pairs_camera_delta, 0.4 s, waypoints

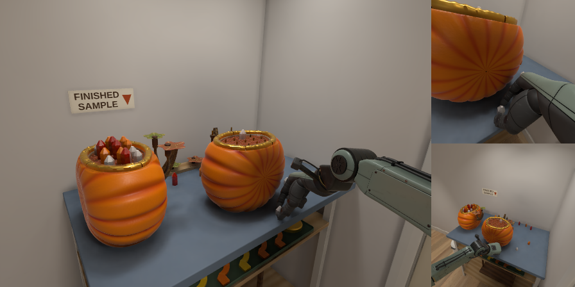R 188 190 693, -44 83 34, 16 -30 94, 12, tips 20 34 148, 21 78 150, 8 52 89, -13 49 80. Base. Camera 414, 2 -95 -31

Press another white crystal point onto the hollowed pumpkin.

position x=+0 y=+0 z=+0 grip=-8 thumb thumb_x=-1 thumb_y=+6 thumb_z=+0 index index_x=+0 index_y=-6 index_z=+0 middle middle_x=+0 middle_y=+0 middle_z=+0 ring ring_x=+0 ring_y=+0 ring_z=+0 | base forward=+0 left=+0 turn_left=+0.0
